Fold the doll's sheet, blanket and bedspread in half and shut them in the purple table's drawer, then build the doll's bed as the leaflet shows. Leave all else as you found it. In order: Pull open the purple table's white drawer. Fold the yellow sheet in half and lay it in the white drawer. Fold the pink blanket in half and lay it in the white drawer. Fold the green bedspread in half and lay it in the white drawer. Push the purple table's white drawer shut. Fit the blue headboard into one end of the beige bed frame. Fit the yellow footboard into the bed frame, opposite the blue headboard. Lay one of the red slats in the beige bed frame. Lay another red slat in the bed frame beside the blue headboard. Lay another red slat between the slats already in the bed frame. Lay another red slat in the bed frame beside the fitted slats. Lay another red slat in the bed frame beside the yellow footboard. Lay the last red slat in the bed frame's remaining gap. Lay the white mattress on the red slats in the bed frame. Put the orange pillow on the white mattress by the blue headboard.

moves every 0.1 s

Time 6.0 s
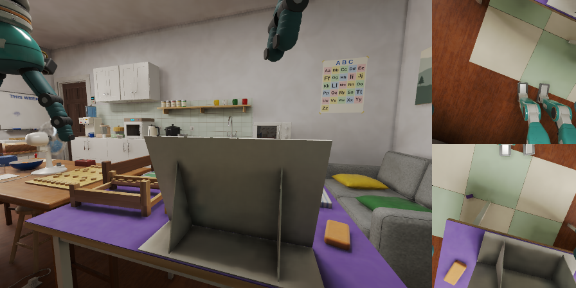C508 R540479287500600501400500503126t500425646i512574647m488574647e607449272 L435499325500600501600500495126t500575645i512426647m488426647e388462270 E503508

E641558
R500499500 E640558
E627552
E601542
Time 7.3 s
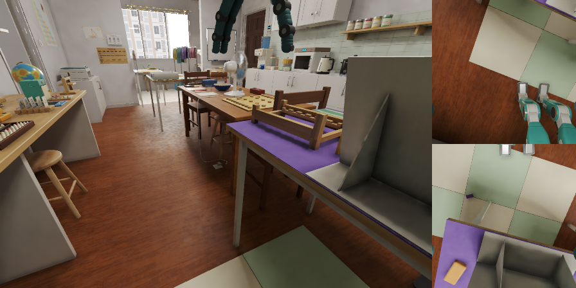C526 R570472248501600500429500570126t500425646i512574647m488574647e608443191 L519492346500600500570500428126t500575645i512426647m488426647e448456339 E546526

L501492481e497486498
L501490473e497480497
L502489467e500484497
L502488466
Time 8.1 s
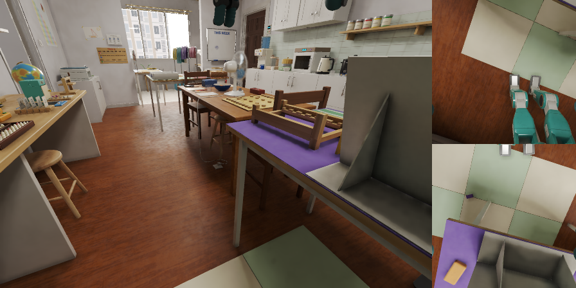C526 R570472248501600500429500570126t500425646i512574647m488574647e608443191 L520483319501600501570500428126t500575645i512426647m488426647e450446337 E546526

L502487465e508480494
L501488465e510484495
L501489467e512489496
L501491470
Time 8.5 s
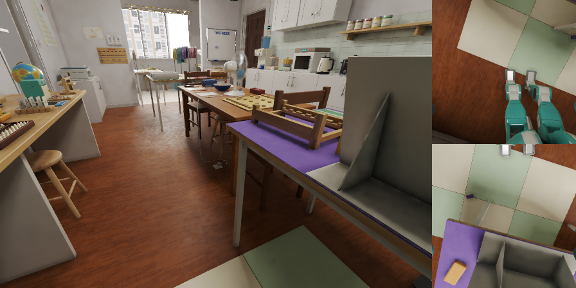C526 R570472248501600500429500570126t500425646i512574647m488574647e609443192 L521478305500600501570500429126t500575645i512426647m488426647e454439335 E546526

L501491478
L501495486
L500497493
hold
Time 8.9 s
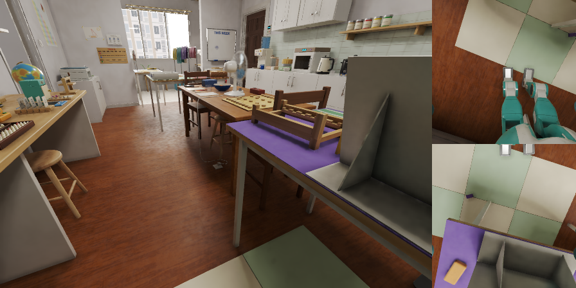C526 R570472248501600500429500570126t500425646i512574647m488574647e608442192 L521476299500600500570500428126t500575645i512426647m488426647e458437334 E546526

L500500500
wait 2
B502500504
B505501512
B508502520
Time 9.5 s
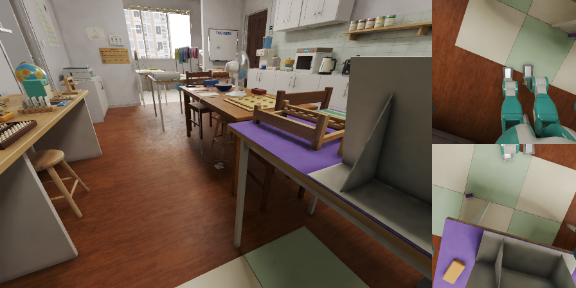C525 R570472248501600501429500570126t500425646i512574647m488574647e609443192 L521476299501600500570500428126t500575645i512426647m488426647e458437335 E546526

B511503528
B515503537
B518504545
B521505551
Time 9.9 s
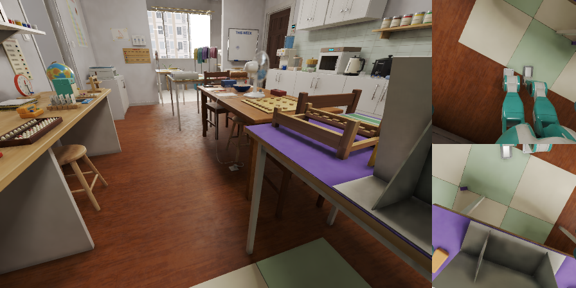C526 R570472248501600501429500570126t500425646i512574647m488574647e609443192 L521476299501600500570500428126t500575645i512426647m488426647e458437334 E546526

B523506557
B525506564
B527507569
B529508573
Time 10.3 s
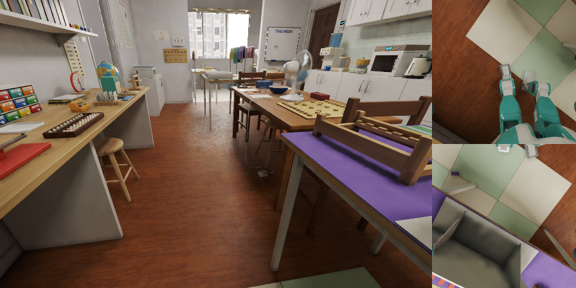C526 R570472248501600500429500570126t500425646i512574647m488574647e608443192 L521476299501600500570500428126t500575645i512426647m488426647e458437334 E546526

B531508577
B532509580
B533509583
B533509583
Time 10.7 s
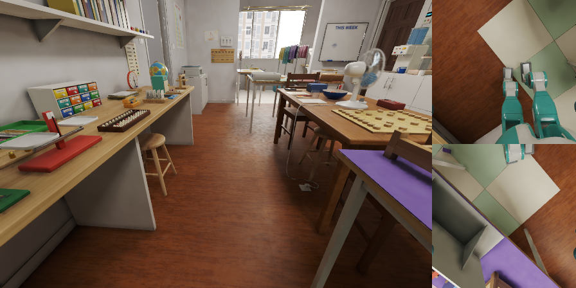C526 R570472248501600500429500570126t500425646i512574647m488574647e608442192 L521476299501600500570500428126t500575645i512426647m488426647e457437334 E546526

B534509584
B533509583
B532509582
B531509579
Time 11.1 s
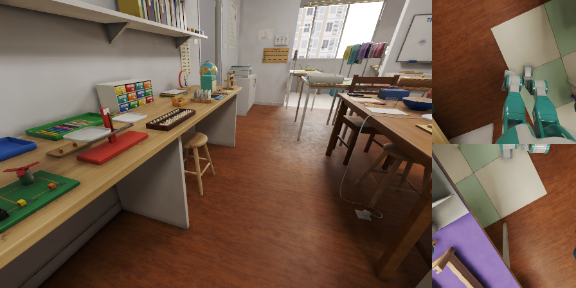C526 R570472248501600500429500570126t500425646i512574647m488574647e608442191 L521476299500600500570500428126t500575645i512426647m488426647e457437334 E546526

B531508577
B529507573
B527507568
B525506562
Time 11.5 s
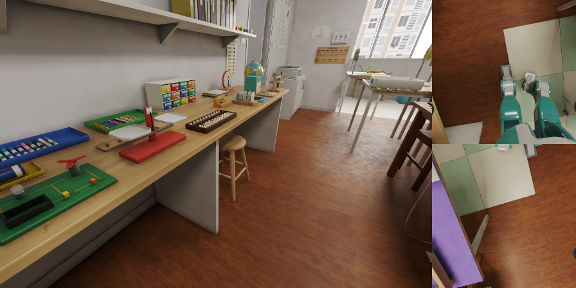C526 R570472248501600500429500570126t500425646i512574647m488574647e608442191 L521476299500600500570500428126t500575645i512426647m488426647e457437334 E546526

B523506557
B520505551
B517504543
B514503535
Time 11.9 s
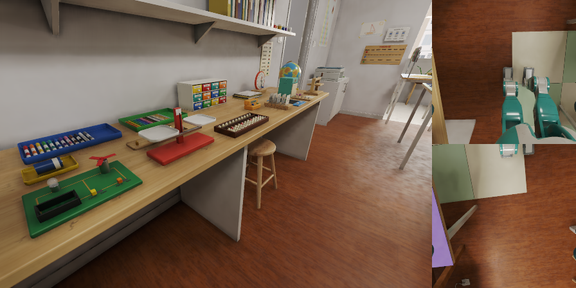C526 R570472248501600500429500570126t500425646i512574647m488574647e608442191 L521476299501600500570500428126t500575645i512426647m488426647e458437334 E546526

B511502527
B508502519
B504501510
hold
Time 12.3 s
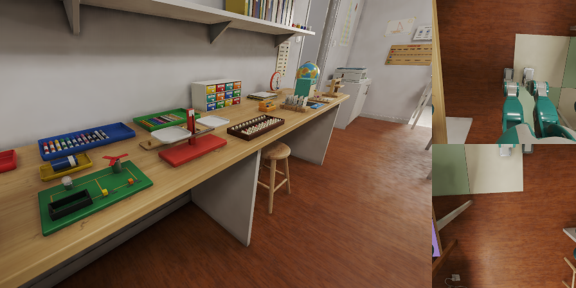C526 R570472248501600500429500570126t500425646i512574647m488574647e608442191 L521476299500600500570500428126t500575645i512426647m488426647e458437334 E546526

hold
hold
hold
hold
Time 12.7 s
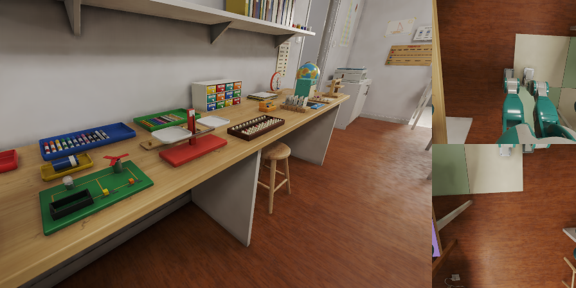C526 R570472248501600501429500570126t500425646i512574647m488574647e608442192 L521476299500600500570500428126t500575645i512426647m488426647e458437334 E546526

E494500
E476501
E448502
E416503
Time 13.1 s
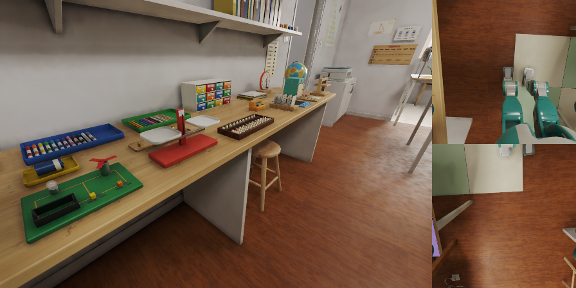C526 R568472254501600501423500564126t500425646i512574647m488574647e611442200 L515476300500600500576500435126t500575645i512426647m488426647e449437330 E541526

E386504
E363505
E348505
E343506
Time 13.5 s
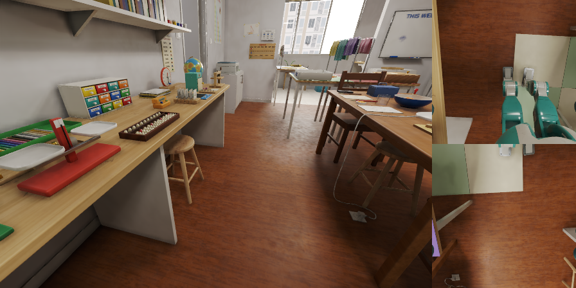C527 R547472283500600501401500516126t500425646i512574647m488574647e612442259 L478476296500600500598500483126t500575645i512426647m488426647e406437287 E510527

E348505
E362505
E386504
E418503
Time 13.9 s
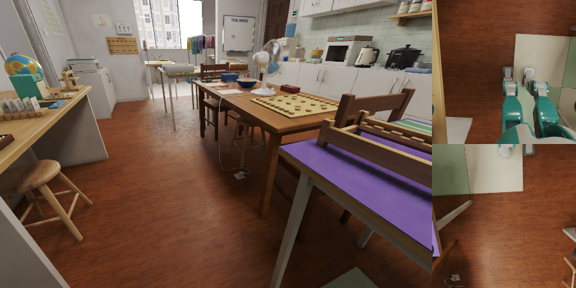C528 R509471298500600501410500456126t500425646i512574647m488574647e575442316 L445475269500600500590500543126t500575645i512426647m488426647e391436220 E475528

E453502
hold
hold
hold
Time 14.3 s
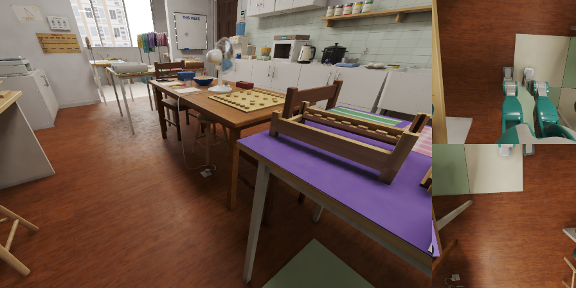C528 R498471298500600501418500442126t500425646i512574647m488574647e561441326 L439475259500600500582500557126t500575645i512426647m488426647e394436202 E466529

hold
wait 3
B502500500
B506500500
B510500500
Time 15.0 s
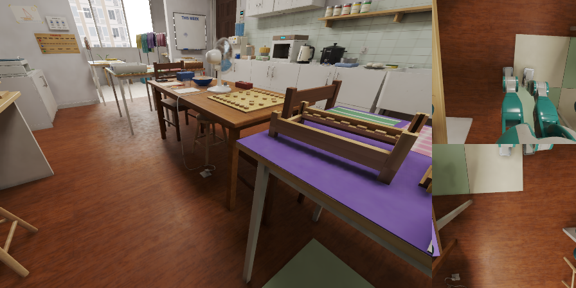C528 R498471298500600501419500442126t500425646i512574647m488574647e560442327 L439475258500600501582500557126t500575645i512426647m488426647e394436202 E466529

B514500500
B518501500
B522501500
B526501500
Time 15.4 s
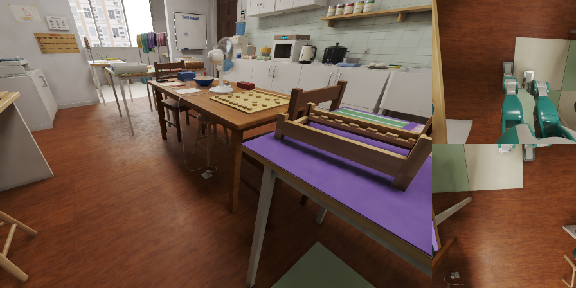C528 R498471298500600501419500442126t500425646i512574647m488574647e560442326 L439475258500600501582500557126t500575645i512426647m488426647e394436202 E466529

B530501500
B534501500
B537500500
B540501501
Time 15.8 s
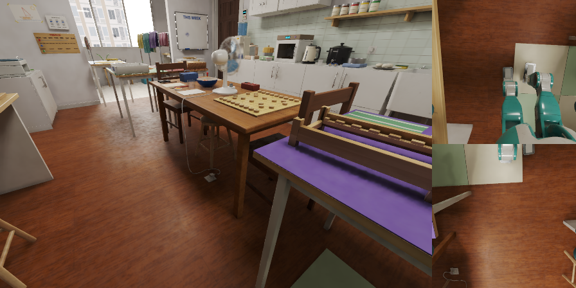C528 R498471298500600501419500442126t500425646i512574647m488574647e560441326 L439475258500600501582500557126t500575645i512426647m488426647e394436202 E466529

B544501501
B547501500
B550501500
B553502500
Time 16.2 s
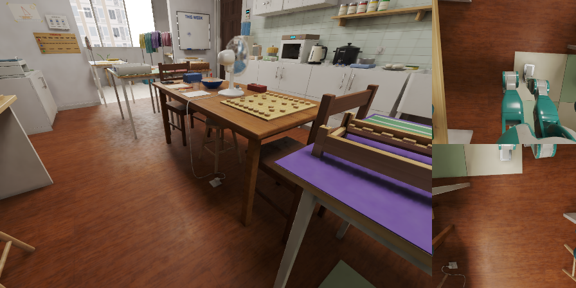C528 R498471298500600501419500442126t500425646i512574647m488574647e559441329 L439475258500600501582500557126t500575645i512426647m488426647e392436204 E466529

B556502500
B559501500
B561501501
B564502501
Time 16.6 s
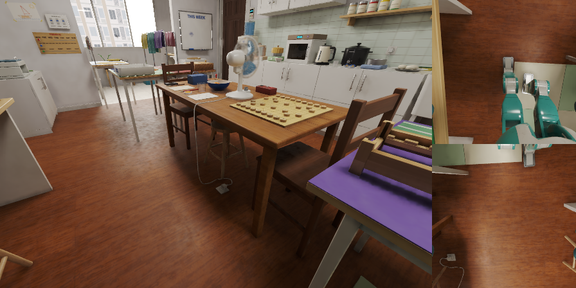C528 R498471298500600501419500442126t500425646i512574647m488574647e560441326 L439475258500600501582500557126t500575645i512426647m488426647e394436202 E466529

B566502501
B568502500
B569502500
B571502500
